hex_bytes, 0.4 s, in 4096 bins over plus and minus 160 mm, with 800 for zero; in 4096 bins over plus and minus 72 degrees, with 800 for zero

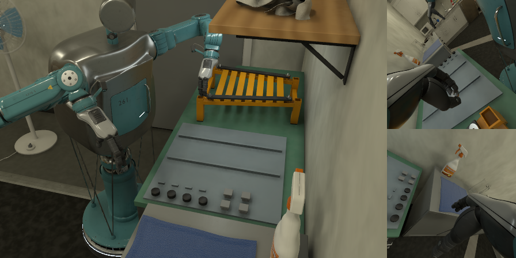R -238 590 741, 0 100 0, 69 0 -73, 96, tips 15 -12 123, 21 106 124, 4 106 125. L 40 672 1248, 0 100 -1, 21 1 98, 14, tips 15 -30 124, 24 -59 126, 6 -59 125. Base. Camera 852, 0 57 82, 100 1 0

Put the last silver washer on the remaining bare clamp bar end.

8008008008008008000008008008008008008008008008007DBCEB7F77FE7FF7F0FF0800800800800800800800800800800800800
